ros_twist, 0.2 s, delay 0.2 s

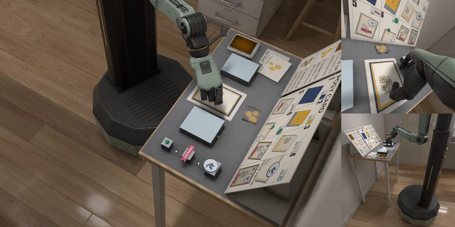R 536 -40 856, 4 9 -100, 94 -34 1, 29, tips 22 23 131, 22 89 131, 8 53 89, -13 48 80. Base. Camera 1178 -664 2079, -45 31 -84, 56 83 1

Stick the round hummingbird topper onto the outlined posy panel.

twist: {linear: {x: 0.016, y: 0.000, z: -0.036}, angular: {x: -0.09, y: 0.03, z: 0.72}}
gripper: {position: 0.028}
thumb: {thumb_x: 0.002, thumb_y: 0.005, thumb_z: -0.006}
index: {index_x: 0.000, index_y: 0.000, index_z: 0.000}
middle: {middle_x: 0.000, middle_y: 0.000, middle_z: 0.000}
ring: {ring_x: 0.000, ring_y: 0.000, ring_z: 0.000}
cmd_vel: {linear: {x: 0.000, y: 0.000}, angular: {z: 0.00}}
